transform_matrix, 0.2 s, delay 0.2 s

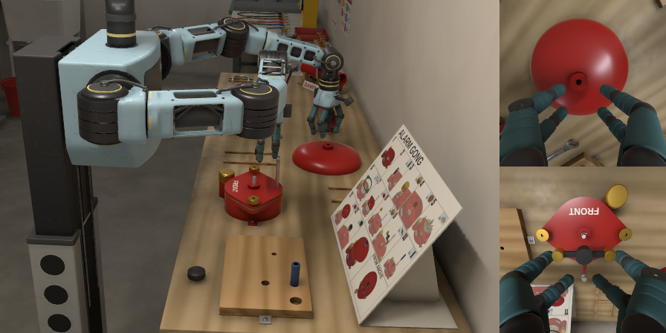R 378 137 167, -1 -1 -100, 0 100 -1, 77, tips 19 -45 131, 19 49 131, -19 22 129, -19 -21 129. L 561 475 103, 0 0 -100, -70 -71 0, 45, tips 19 30 131, 19 -30 131, -19 -30 131, -19 30 131. Base. Camera 340 -1209 733, 0 91 -41, 100 2 4
right matrix: -1.000 -0.003 -0.007 0.378 -0.003 1.000 -0.013 0.137 0.007 -0.013 -1.000 0.167; gripper: 0.077; thumb: 0.019 -0.045 0.131; index: 0.019 0.049 0.131; middle: -0.019 0.022 0.129; ring: -0.019 -0.021 0.129
left matrix: 0.713 -0.701 0.003 0.561 -0.701 -0.713 0.000 0.475 0.002 -0.002 -1.000 0.103; gripper: 0.045; thumb: 0.019 0.030 0.131; index: 0.019 -0.030 0.131; middle: -0.019 -0.030 0.131; ring: -0.019 0.030 0.131
base: 0.000 0.000 0.000

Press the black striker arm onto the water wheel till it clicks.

right matrix: -1.000 -0.012 -0.003 0.378 -0.012 1.000 0.003 0.140 0.003 0.003 -1.000 0.122; gripper: 0.063; thumb: 0.019 -0.038 0.131; index: 0.019 0.036 0.131; middle: -0.019 0.038 0.131; ring: -0.019 -0.037 0.131
left matrix: 0.713 -0.701 0.002 0.561 -0.701 -0.713 0.001 0.474 0.001 -0.002 -1.000 0.103; thumb: 0.018 0.030 0.131; middle: -0.019 -0.029 0.131
